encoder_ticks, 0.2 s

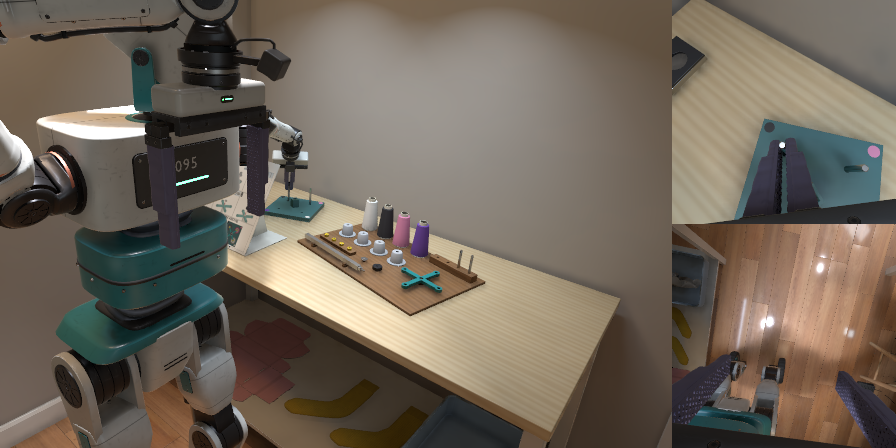R joints 151 28 -122 87 -39 97 -133, 410 -163 458, 0 0 -100, 0 -100 0, 128. L joints 94 131 -132 29 -72 45 -147, -323 847 83, -32 36 -87, 76 66 -1, 6. Torso joints 400. Base. Camera 848 -547 701, -51 76 -39, 81 58 6
3761,2363,658,3038,1599,3150,535,128,3113,3536,551,2377,1224,2556,375,6,400,0,0,2048

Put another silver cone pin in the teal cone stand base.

3761,2361,659,3038,1600,3150,536,128,3118,3537,553,2375,1229,2565,367,0,400,0,0,2048
